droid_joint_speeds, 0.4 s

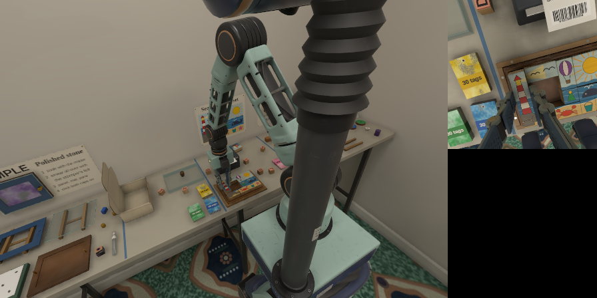R joints -14 31 -3 125 3 24 10, 411 79 857, 0 -1 -100, -1 -100 1, 27. Torso joints 379. Base. Camera -217 312 1519, 76 -30 -58, -44 -89 -11

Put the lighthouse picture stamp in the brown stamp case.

[0.00, 0.06, 0.01, 0.00, 0.01, -0.06, 0.01, 0.85, 0.000, 0.000, 0.000, 0.000]
